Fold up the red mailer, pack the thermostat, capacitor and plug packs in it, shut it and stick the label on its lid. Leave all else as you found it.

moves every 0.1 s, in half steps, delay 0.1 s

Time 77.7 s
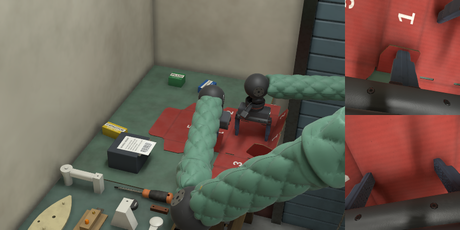C533 R573774630500600500406500534100e699717624 L538762619512594531594500465000e511717477

R517404521499496526500e557458516 L530452477477500509500
R537412524500496529481 L540470483483500508531
R559446527499498526500 L547482491484500506500
R577480532499498523482 L546488492484500506531
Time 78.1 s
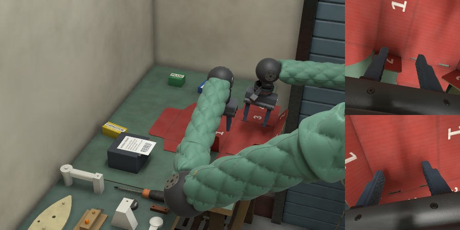C533 R576758634484599499407485532055e711709627 L543753614506599515594500465058e509712484

R579502533500498522500e603436489 L541494496487500506500
R579506533500498522500 L538496497488500504500
R572506526499498519482e582408507 L537502498489500502511
R567504526499498516500e565374532 L539512502491500503500
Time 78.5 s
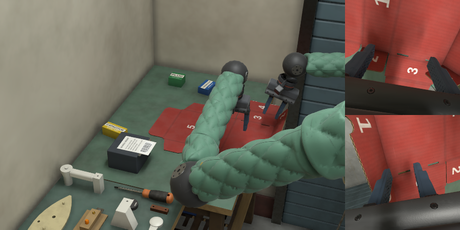C533 R592757641468595498410470531037e734693625 L552751614502600505594500465089e513710491

R563502525500498514500e545358544 L540520505493500503500
R559502523500498514481e527356547 L540524508
R553506518500498514500e511374541 L538532508
R542508516498498513500e509416523 L534536511
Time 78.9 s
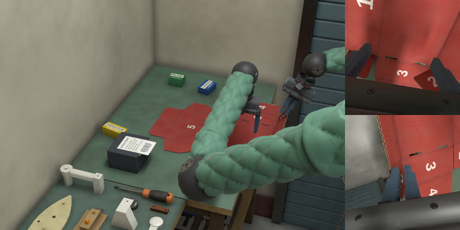C533 R605758647457590497413460530000e746663633 L560755615500600500594500465100e518711496

R540508515498498513500e524474489 L530540513500500500500
R536514514500500514500e534518467 L528544512
R521534512500500514500e521546468 L524552507
R501550510500498514500e499562480 L515556503
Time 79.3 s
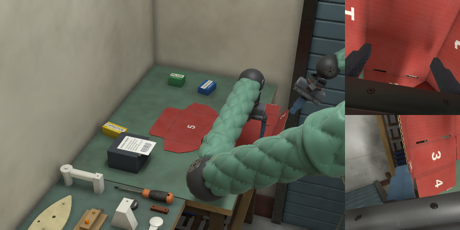C533 R613761650448586496418452529000e751653633 L567764618500600500594499465100e524714499

R486556507499498516500 L503552502
R481550504500498514500 L498538499
R488526499 L499516497
R506484494499500497500 L499504497
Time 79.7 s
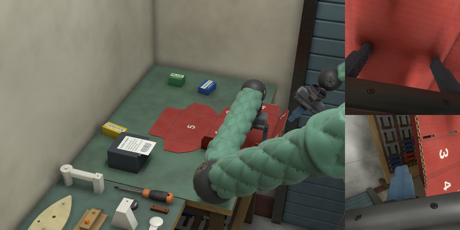C533 R611773653439579495423442528000e751667628 L568773619500600500594500465100e527717499

hold
hold
hold
hold
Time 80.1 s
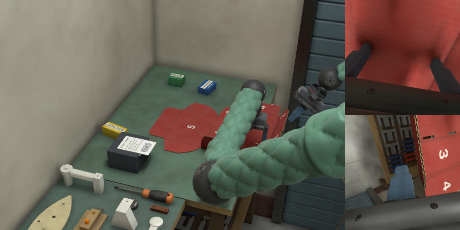C533 R612771652440580494422444529000e751662629 L568774619500600500594500465100e527717499

R487496513502502501500 L501504498
R473494526502504501500 L501510498
R461482527499504497500 L501512498
R457470517495502489500
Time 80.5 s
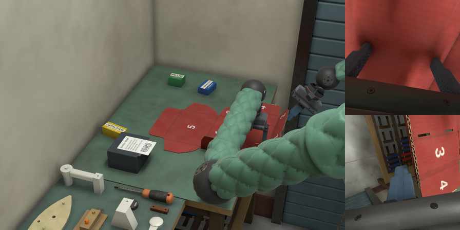C533 R609770655440580496423443529000e750666629 L568774619500600500594500465100e527717499

R452464507494500484500
R450464493493500478500
R452468475493500478500
R455472463493500478500
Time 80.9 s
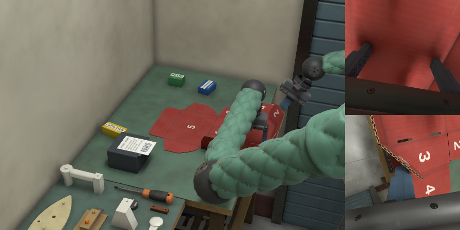C533 R598764657451587492416456533000e739672634 L568774619500600500594500465100e527717500

R464482450491500477500
R473488443489500476500
R483498436489500476500
R494508433491500477500
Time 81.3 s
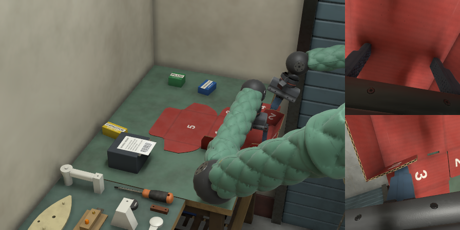C533 R592761648464592487411470535000e732679636 L568774619500600500594500465100e527717500

R510518435492500480500e478542490
R517520449494500484500
R496490488495500489500
R468452534497500493500
